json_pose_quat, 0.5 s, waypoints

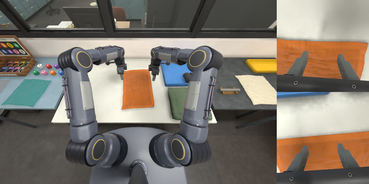R 583 -122 892, 0 0 -100, -100 -4 0, 60. L 600 132 885, 0 0 -100, 100 4 0, 61. Base. Head 0 58. Camera 43 0 1514, 53 0 -85, 0 -100 0
{"right": {"position": [0.583, -0.122, 0.892], "rotation": [0.001, 0.721, -0.693, -0.001], "gripper": 0.060}, "left": {"position": [0.600, 0.132, 0.885], "rotation": [0.002, -0.693, -0.721, 0.000], "gripper": 0.061}, "base": [0.000, 0.000, 0.000], "head": [-0.001, 1.011]}

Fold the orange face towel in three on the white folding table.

{"right": {"position": [0.635, -0.099, 0.841], "rotation": [0.000, 0.731, -0.682, 0.000]}, "left": {"position": [0.618, 0.118, 0.841], "rotation": [0.001, -0.681, -0.732, -0.001]}, "head": [-0.002, 1.011]}
